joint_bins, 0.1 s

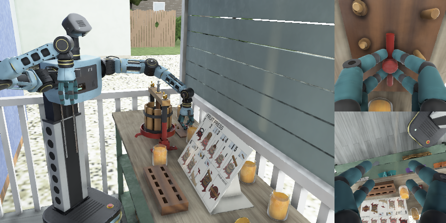R joints 134 71 -102 107 -67 114 91, 388 -332 390, 0 0 -100, -62 79 0, 57, tips 19 -37 131, 19 37 132, -19 36 131, -19 -36 131. L joints 90 52 -122 61 -72 62 55, 533 445 33, 0 -1 -100, 62 78 -1, 5, tips 18 10 129, 19 -11 130, -19 -11 130, -19 10 130. Torso joints 714. Base. Camera 1301 -1067 742, -49 81 -34, 85 52 2

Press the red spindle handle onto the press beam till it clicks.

128 128 128 128 128 128 128 130 128 128 128 128 128 128 128 128 128 128 128 128 135 132 128 134 126 133 131 0 128 128 128 128 128 128 128 128 128 128 128 128 128 128 128 128
